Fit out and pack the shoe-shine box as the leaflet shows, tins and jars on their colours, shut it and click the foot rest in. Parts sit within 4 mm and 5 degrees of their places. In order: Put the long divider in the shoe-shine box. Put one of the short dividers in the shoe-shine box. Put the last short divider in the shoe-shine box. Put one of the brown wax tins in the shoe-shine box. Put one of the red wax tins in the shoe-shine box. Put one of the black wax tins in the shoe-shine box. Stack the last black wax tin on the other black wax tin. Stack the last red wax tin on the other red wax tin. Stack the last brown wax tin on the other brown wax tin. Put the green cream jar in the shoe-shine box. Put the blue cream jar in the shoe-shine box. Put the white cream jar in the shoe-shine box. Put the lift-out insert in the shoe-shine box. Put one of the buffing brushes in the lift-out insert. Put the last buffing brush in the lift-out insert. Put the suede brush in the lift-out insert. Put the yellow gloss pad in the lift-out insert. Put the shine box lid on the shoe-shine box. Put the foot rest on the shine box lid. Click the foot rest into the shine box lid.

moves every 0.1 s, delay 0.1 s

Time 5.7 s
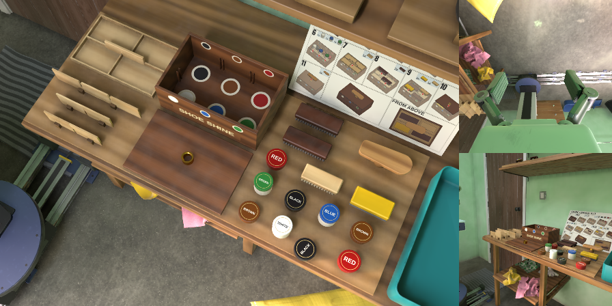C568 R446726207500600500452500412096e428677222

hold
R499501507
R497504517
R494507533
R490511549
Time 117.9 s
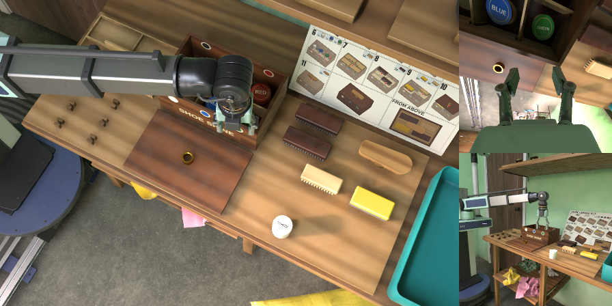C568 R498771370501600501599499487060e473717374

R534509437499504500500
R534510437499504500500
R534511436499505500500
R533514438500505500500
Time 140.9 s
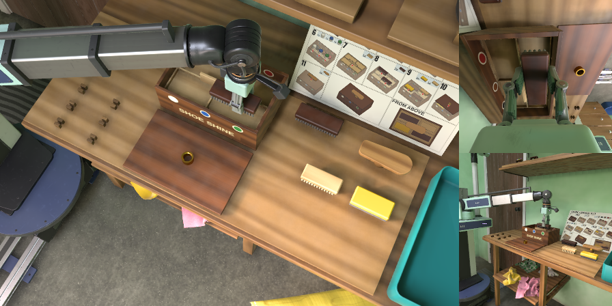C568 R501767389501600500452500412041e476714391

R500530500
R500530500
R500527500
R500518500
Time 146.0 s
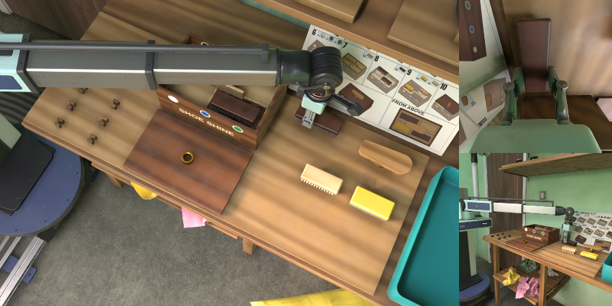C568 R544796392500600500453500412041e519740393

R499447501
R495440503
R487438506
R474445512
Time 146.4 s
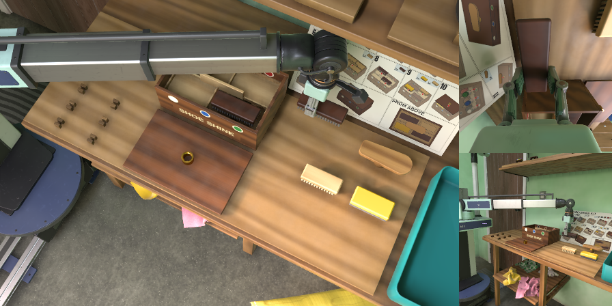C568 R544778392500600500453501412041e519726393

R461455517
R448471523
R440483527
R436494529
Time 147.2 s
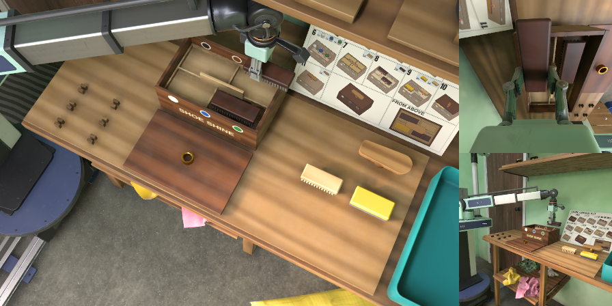C568 R509764409501600500453500412041e487710407

R435503529
R436505528
R440507527
R451508522
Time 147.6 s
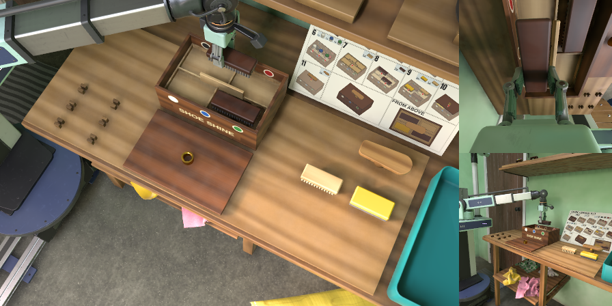C568 R488765419501600500452500412041e465712416

R464507517
R479505510
hold
R497501501
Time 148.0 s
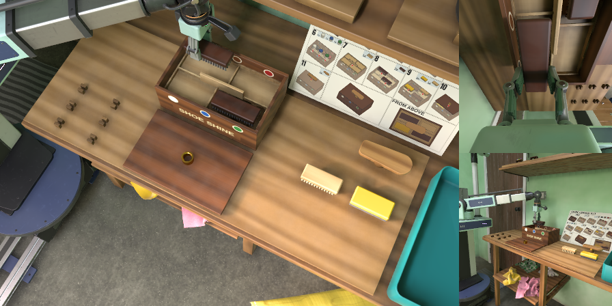C568 R476767425501600500452500412041e452714421

hold
hold
R500507499
R500516499500499501500
R499525499
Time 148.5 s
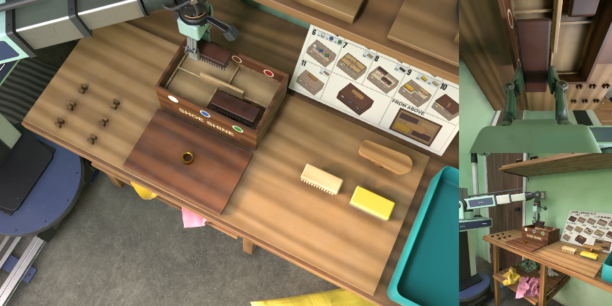C568 R476768425500600500452500412041e451715421

R499530500
R500530500
R500528500
R500518500
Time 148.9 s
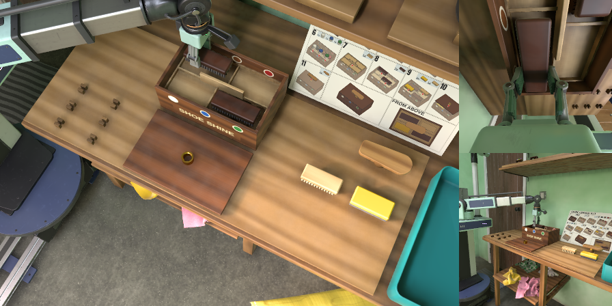C568 R476775425499600500453500412041e451723421

hold
R500502500
hold
hold
R500501500500500500510
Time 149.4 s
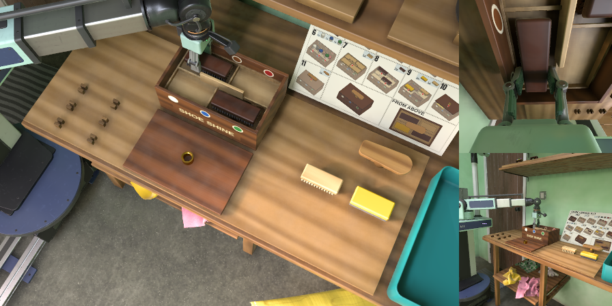C568 R476781425500600500453500412041e451726421

R500501500500500500506
hold
hold
hold
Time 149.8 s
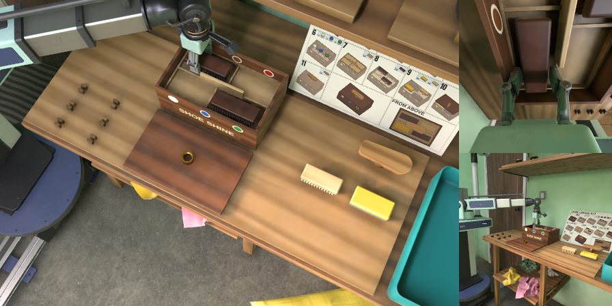C568 R476781425500600500453500412047e451727421

hold
R500495500
R500486500
R501474499
R502464498
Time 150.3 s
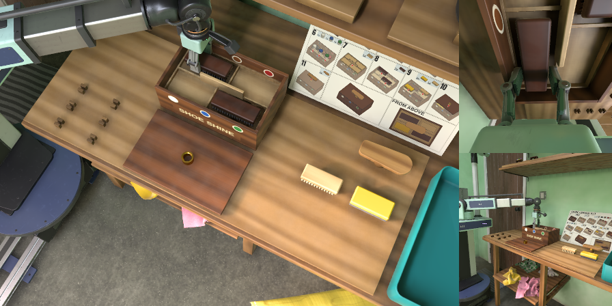C568 R476781425500600500453500412047e451725421

R509465491
R519474481
R532487469
R542496460
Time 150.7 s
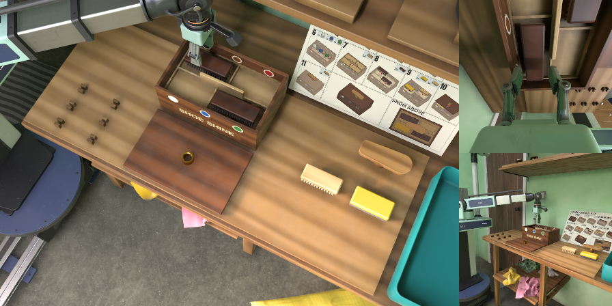C568 R478769422500600500453500412047e454716419

R548502453500500500507
R551504450
R552504449
R552504449
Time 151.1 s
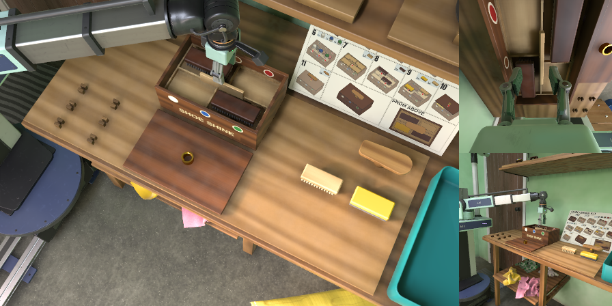C568 R493769407500600501453500412054e468715406

R551504449
R551505449
R551505450
R552505449
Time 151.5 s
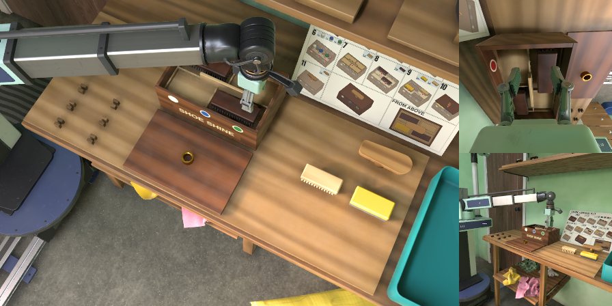C568 R509770390500600501453501412054e485716391

R552504449
R552504449
R551506450
R550511451
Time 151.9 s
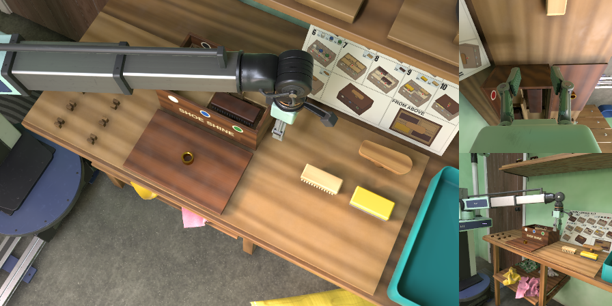C568 R526771373500600501453500412054e502717375

R548519453499501500500
R545528456
R537532463
R527529473
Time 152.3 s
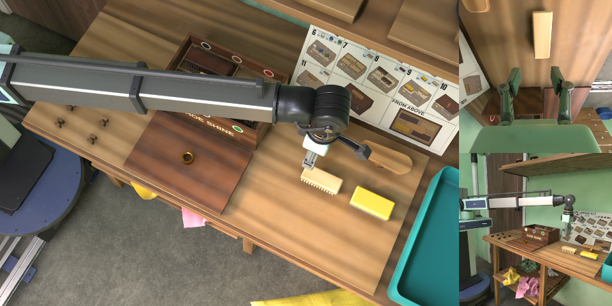C568 R542777356499600500453500412054e518722361

R516522483
R508512492
hold
hold
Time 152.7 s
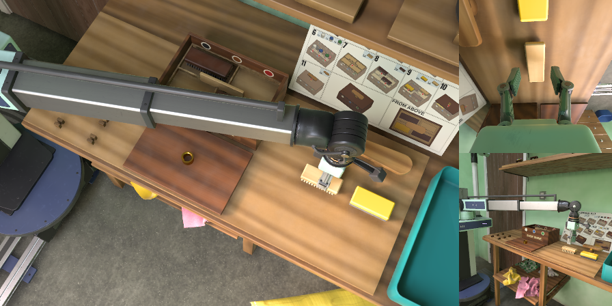C568 R549785349499600500452500412054e525729354

R500500500
hold
R500501500
R500507500
R500514500
R500522500500500499500
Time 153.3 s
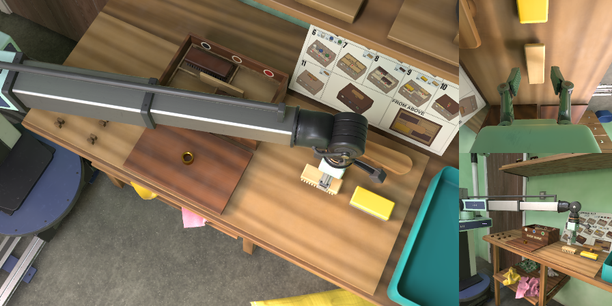C568 R549786349500600500452500412054e525730354

R500526500
R500525500
R500521500
R500514500
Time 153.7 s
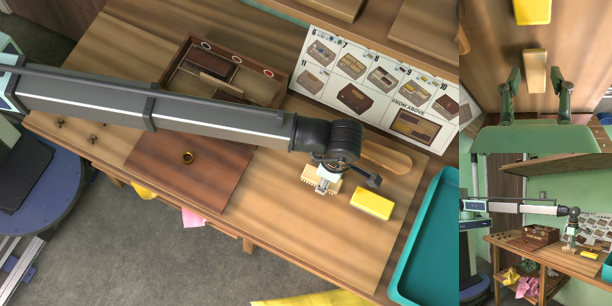C568 R549794349500600500452500412054e525737354

hold
hold
hold
R500500500500499500471
hold
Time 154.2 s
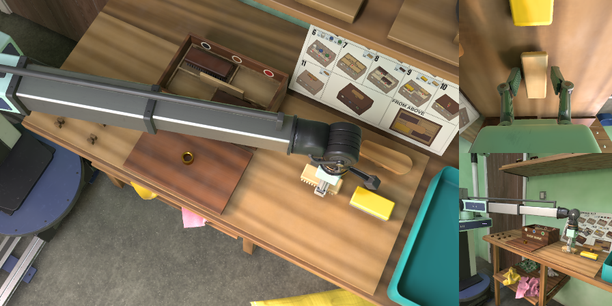C568 R549797349500600500452500412054e525740354

hold
hold
hold
hold
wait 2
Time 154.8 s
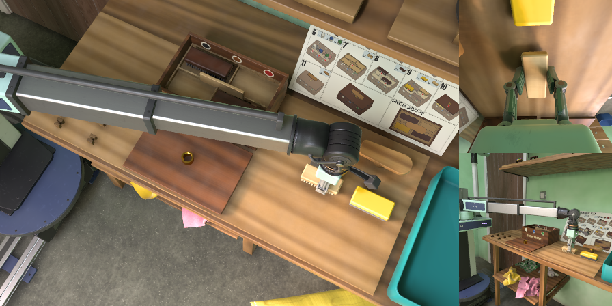C568 R549797349500600500453500412039e525740354

R500490500
R500477500
R498460503
R494449507
R489445516
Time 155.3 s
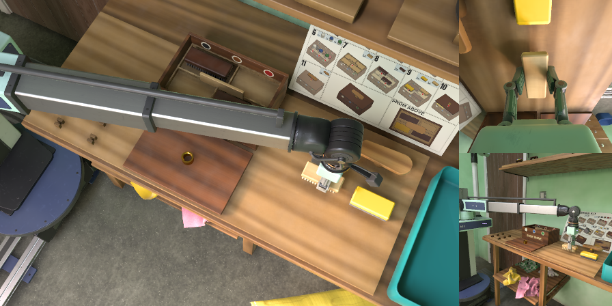C568 R549791349500600500453500412039e525734354

R482447525
R474455536
R468466544
R463476551
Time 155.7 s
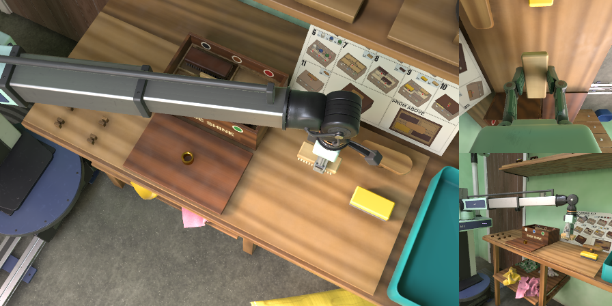C568 R544773356501600500453500412039e520719361

R461485555
R459490556
R459492557
R459494557
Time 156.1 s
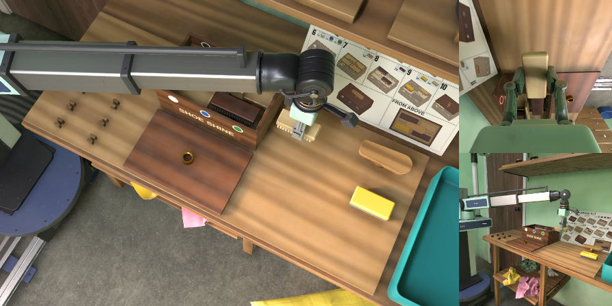C568 R532767374501600500453500412039e507713377

R459495557
R460498556
R462502552
R469505542
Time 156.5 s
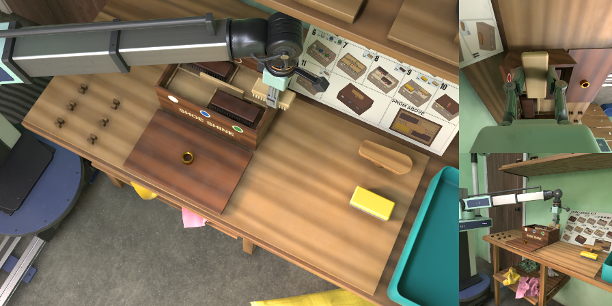C568 R521765391501600500453500412039e494712395

R477506531
R487504518
R494502509
hold
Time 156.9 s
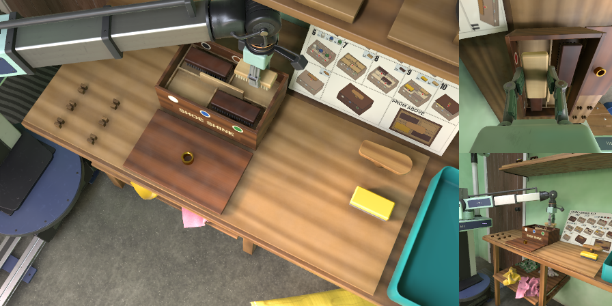C568 R510767405501600500453500412039e485713405

hold
hold
R500508500
R501516500499501500500
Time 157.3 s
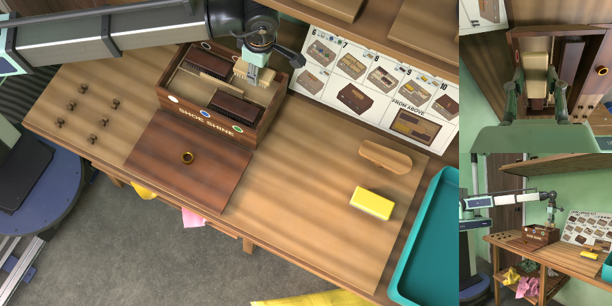C568 R510767406500600500453500412039e485713406

R501526500
R500530500
R500531500
R500527500500500499500
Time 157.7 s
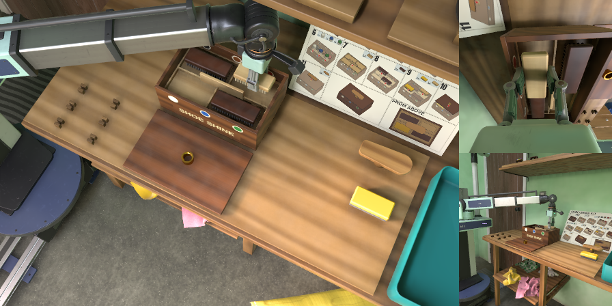C568 R510775406500600499452499412039e485720406

R500519500
hold
hold
hold
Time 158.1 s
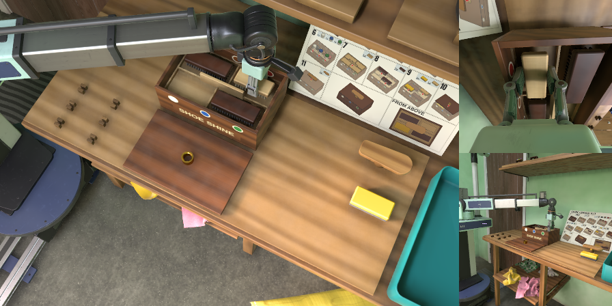C568 R510781406501600499452500412039e485726406

R500501500500500500510
R500501500499500500506
hold
hold
R500495500
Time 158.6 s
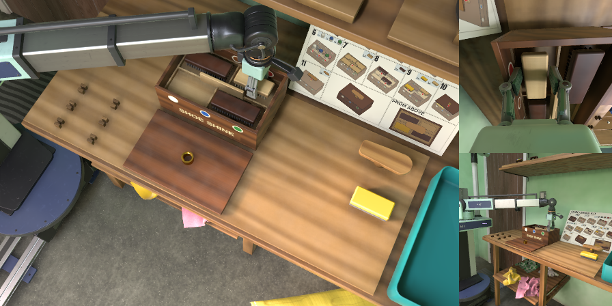C568 R510781406501600499452499412046e485726406

R500487500
R501475499
R502465498
R508466492500500499500
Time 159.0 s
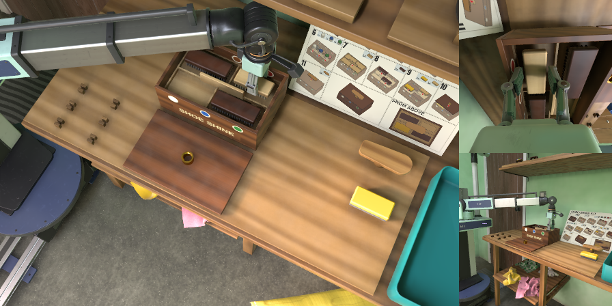C568 R510776406501600499452499412045e485723406

R516477482
R528491470499500498500
R538504460499500497500
R545510453498500496515
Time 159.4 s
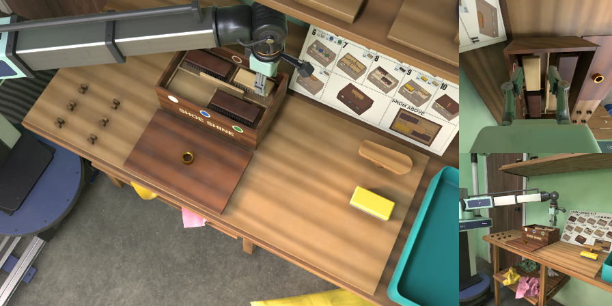C568 R516769400502600498452499412045e489715402

R547513450498500496500
R548513449498500496500
R548513449498500496500
R548514449498500496500
